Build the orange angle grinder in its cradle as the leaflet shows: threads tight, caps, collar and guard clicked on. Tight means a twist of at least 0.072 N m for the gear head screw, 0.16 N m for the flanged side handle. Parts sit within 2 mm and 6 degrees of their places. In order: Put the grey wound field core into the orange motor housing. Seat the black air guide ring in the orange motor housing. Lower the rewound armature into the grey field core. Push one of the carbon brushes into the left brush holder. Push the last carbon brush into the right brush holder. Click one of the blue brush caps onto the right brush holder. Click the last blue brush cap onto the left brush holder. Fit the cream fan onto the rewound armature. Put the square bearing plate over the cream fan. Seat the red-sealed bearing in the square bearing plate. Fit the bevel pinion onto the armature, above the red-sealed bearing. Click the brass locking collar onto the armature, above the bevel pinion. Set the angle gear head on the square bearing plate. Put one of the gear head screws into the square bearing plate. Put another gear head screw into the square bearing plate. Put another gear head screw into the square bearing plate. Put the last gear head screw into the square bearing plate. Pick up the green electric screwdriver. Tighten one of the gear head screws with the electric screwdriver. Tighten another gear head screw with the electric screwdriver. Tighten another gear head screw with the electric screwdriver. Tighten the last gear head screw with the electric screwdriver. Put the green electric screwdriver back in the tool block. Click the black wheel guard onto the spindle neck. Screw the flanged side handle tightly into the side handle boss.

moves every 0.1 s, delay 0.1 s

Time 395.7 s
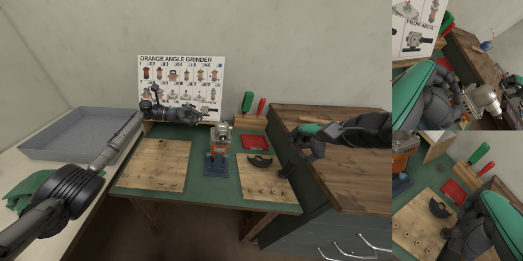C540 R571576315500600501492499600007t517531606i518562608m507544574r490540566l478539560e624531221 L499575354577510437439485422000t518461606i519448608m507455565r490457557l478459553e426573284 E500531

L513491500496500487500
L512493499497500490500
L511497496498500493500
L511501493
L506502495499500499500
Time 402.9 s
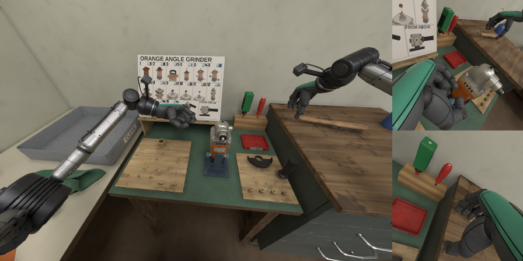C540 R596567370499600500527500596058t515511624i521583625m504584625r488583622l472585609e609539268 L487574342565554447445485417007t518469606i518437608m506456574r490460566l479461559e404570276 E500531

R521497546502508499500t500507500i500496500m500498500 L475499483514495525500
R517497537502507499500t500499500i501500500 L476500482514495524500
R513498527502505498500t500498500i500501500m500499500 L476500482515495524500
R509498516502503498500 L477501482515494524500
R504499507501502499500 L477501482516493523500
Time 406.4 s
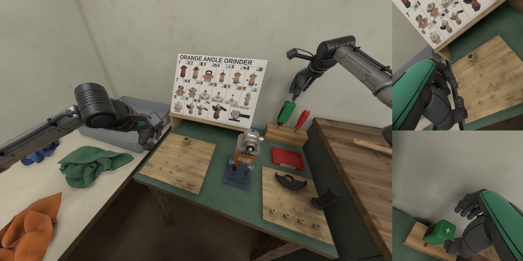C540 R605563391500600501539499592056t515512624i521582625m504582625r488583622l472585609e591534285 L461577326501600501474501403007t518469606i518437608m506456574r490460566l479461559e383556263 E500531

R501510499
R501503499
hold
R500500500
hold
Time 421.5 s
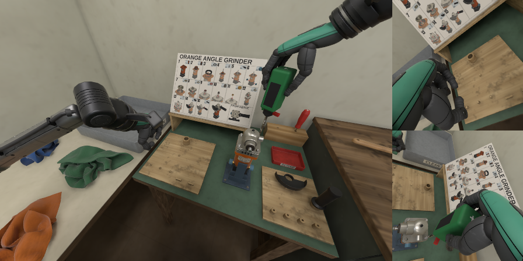C540 R548532332499600502436498577036t516522624i521573625m504573625r488568622l473569609e611534264 L461577326501600501474501403007t518469606i518437608m506456574r490460566l479461559e383556263 E500531

Rt500534488r501497499
hold
hold
R501499499
hold
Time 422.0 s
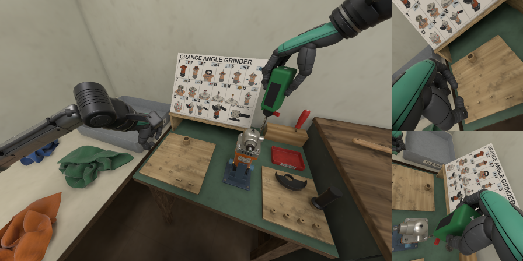C540 R548532332499600502436498577036t515522624i521573625m504573625r488568622l473569609e611534264 L461577326501600501474501403007t518469606i518437608m506456574r490460566l479461559e383556263 E500531

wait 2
R500499498
R499502497
R499504497
R499504498
R500504500
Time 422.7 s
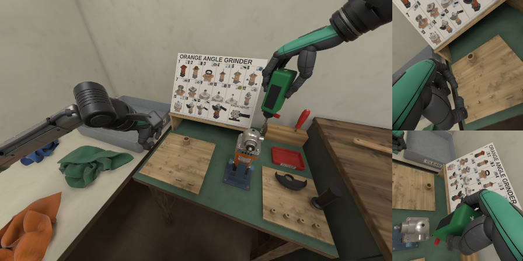C540 R548533331499600502436498577036t515522624i521573625m504573625r488568622l473569609e612534263 L461577326501600501474501403007t518469606i518437608m506456574r490460566l479461559e383556263 E500531

R500505500
hold
R500504501499501500500
hold
hold
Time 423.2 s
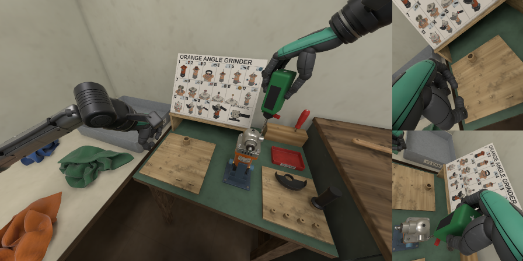C540 R548533331499600502436498577036t515522624i521573625m504573625r488568622l473569609e612535264 L461577326501600501474501403007t518469606i518437608m506456574r490460566l479461559e383556264 E500531

hold
hold
hold
R501505500
hold
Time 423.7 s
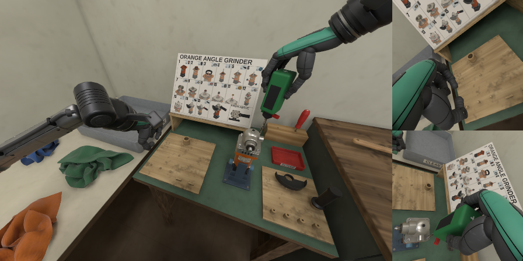C540 R548533331499600502437498577036t515522624i521573625m504573625r488569622l473569609e612535264 L461577326501600501474501403007t518469606i518437608m506456574r490460566l479461559e383556264 E500531

R501504500
hold
R500504501
R500504501499501500500
hold
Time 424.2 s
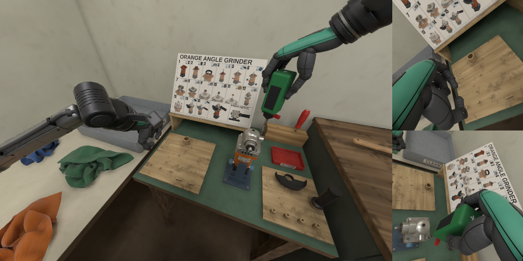C540 R548533331499600502436498577036t515522624i521573625m504573625r488568622l473569609e612535263 L461577326501600501474501403007t518469606i518437608m506456574r490460566l479461559e383556264 E500531

R500505500
hold
hold
R501504501
hold
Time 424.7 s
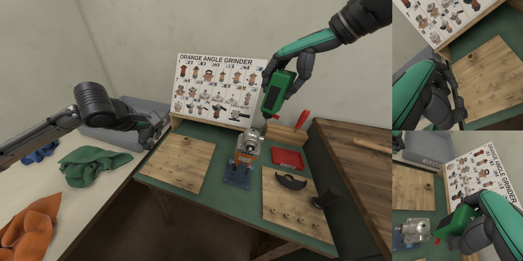C540 R548534331499600502437498578036t515522624i521573625m504573625r488568622l473569609e613535263 L461577326501600501474501403007t518469606i518437608m506456574r490460566l479461559e383556264 E500531

R500504500
R500504500
R500504500500501499500
R500505501
hold
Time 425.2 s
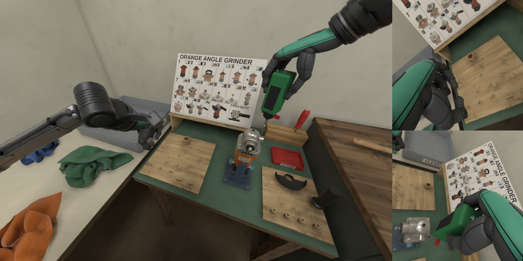C540 R548534331499600502438498578036t515522624i521573625m504573625r488568622l473569609e612535263 L461577326501600501474501403007t518469606i518437608m506456574r490460566l479461559e383556264 E500531

R500504501
hold
hold
R501504500
R501505500
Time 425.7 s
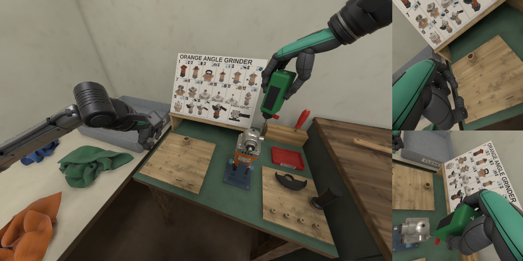C540 R548534331499600502438498578036t515522624i521573625m504573625r488568622l473569609e612535263 L461577326501600501474501403007t518469606i518437608m506456574r490460566l479461559e383556264 E500531

hold
R500504501499501500500
R500504501
hold
hold
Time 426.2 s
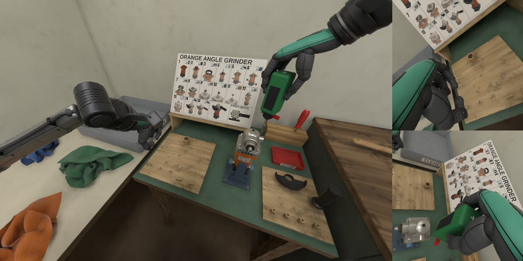C540 R548534331499600502439498579036t515522624i521573625m504573625r488569622l473569609e612535263 L461577326501600501474501403007t518469606i518437608m506456574r490460566l479461559e383556264 E500531

Rt503535488r500497500
R501505500
hold
hold
hold
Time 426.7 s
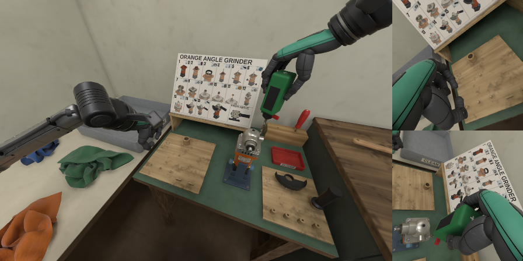C540 R548534331499600502439498579036t515522624i521573625m504573625r488568622l473569609e613535263 L461577326501600501474501403007t518469606i518437608m506456574r490460566l479461559e383556264 E500531

hold
hold
R501504501499501500500
hold
hold
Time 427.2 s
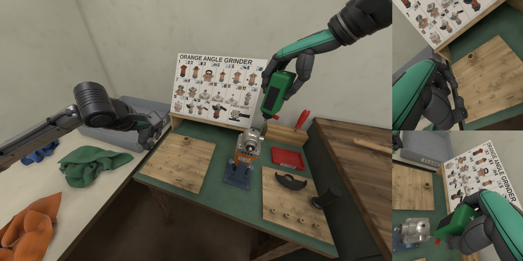C540 R548534331499600502439498579036t515522624i521573625m504573625r488568622l473569609e613535263 L461577326501600501474501403007t518469606i518437608m506456574r490460566l479461559e383556264 E500531

R500505500
hold
hold
Rm501489497r501496499
R501504501
